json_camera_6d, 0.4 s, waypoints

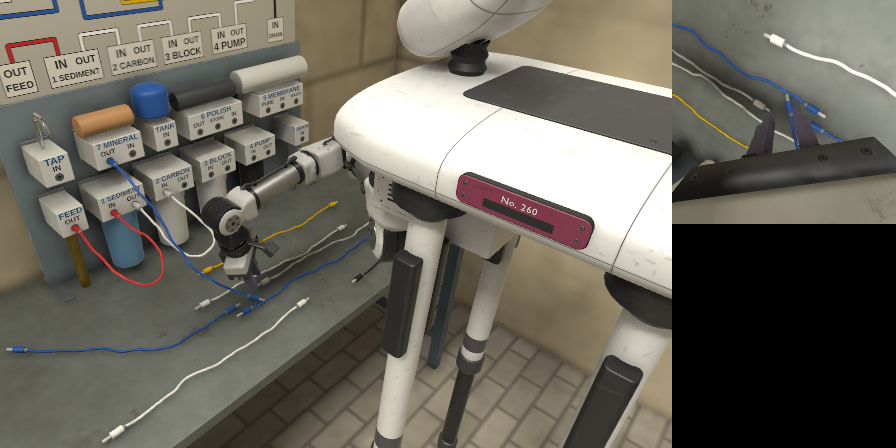R -193 126 1182, 16 64 75, -8 77 -63, 28. Base. Camera 855, 3 -83 -55
{"arm": {"position": [-0.193, 0.126, 1.182], "rotation": [0.983, -0.044, -0.176, -0.078, 0.771, -0.632], "gripper": 0.028}, "base": [0.000, 0.000, 0.000]}

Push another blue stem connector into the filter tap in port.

{"arm": {"position": [-0.194, 0.151, 1.203], "rotation": [0.991, -0.100, -0.084, 0.025, 0.777, -0.630], "gripper": 0.028}, "base": [0.000, 0.000, 0.000]}
